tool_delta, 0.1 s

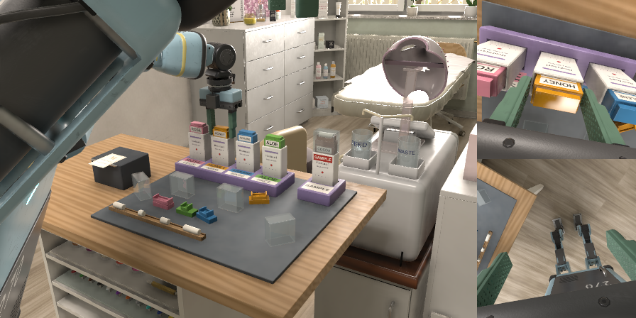R 56 28 528, 0 100 0, 17 0 -99, 110. L -60 401 1220, 0 100 0, 83 0 -56, 58. Base. Camera 534, -1 37 93, 100 4 0

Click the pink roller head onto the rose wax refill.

L500500492500500500507 B500500500
